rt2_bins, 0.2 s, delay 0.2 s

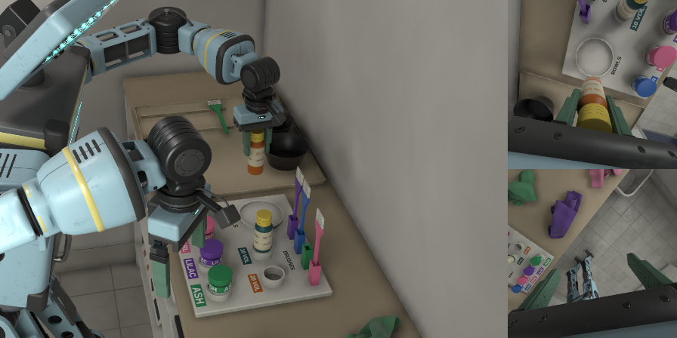R 341 -439 441, 0 0 -100, -42 -91 0, 110. L 508 235 197, 1 1 -100, -96 -29 -1, 40. Base. Camera 369 -1248 1194, 7 81 -58, 100 -6 4

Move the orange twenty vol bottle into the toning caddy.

0 128 128 128 128 128 128 0 132 92 138 128 128 128 185 128 128 128
